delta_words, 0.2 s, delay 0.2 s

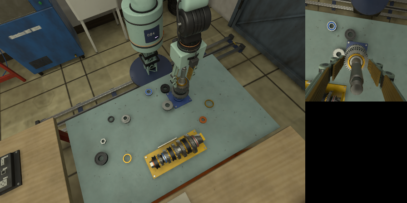R 108 666 448, 0 100 0, 89 0 46, 79. Camera 1618, -7 90 44, 100 7 0

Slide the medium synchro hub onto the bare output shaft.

R left 27 up 15 near 54 cw 1
